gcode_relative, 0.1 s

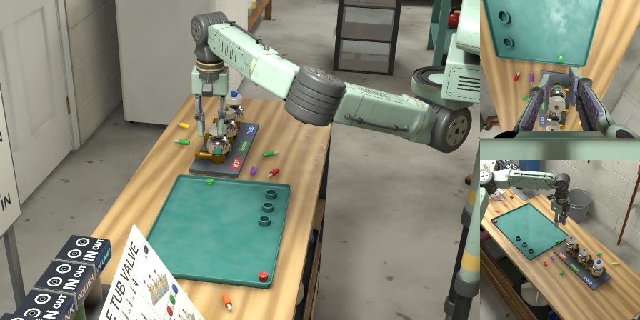R 744 42 160, 1 -1 -100, 96 26 0, 32. Camera 205 1430 869, 28 -84 -47, -95 -32 1

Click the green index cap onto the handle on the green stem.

G91 G1 X-0.2 Y2.4 Z-17.0 A-0.2 B0.1 C2.9 S31.9
